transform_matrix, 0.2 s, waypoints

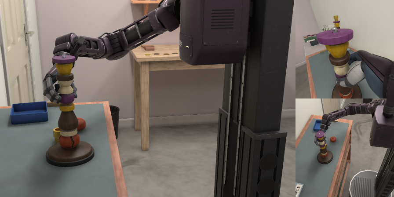R 474 28 1055, -34 62 -70, 88 48 0, 37, tips 13 13 104, 20 62 105, 6 63 105, -8 33 51, -18 33 45. Base. Camera 477 1033 1359, -22 -93 -30, -97 23 0
matrix: -0.336 0.877 -0.343 0.474 0.619 0.480 0.621 0.028 0.709 -0.003 -0.705 1.055; gripper: 0.037; thumb: 0.013 0.013 0.104; index: 0.020 0.062 0.105; middle: 0.006 0.063 0.105; ring: -0.008 0.033 0.051; little: -0.018 0.033 0.045
base: 0.000 0.000 0.000

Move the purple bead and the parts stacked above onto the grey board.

matrix: -0.336 0.877 -0.343 0.474 0.621 0.480 0.619 0.027 0.708 -0.005 -0.706 1.079; gripper: 0.023; thumb: 0.014 0.031 0.101; index: 0.019 0.053 0.103; middle: 0.005 0.053 0.102; ring: -0.008 0.033 0.049; little: -0.018 0.034 0.043
base: 0.001 0.000 0.000
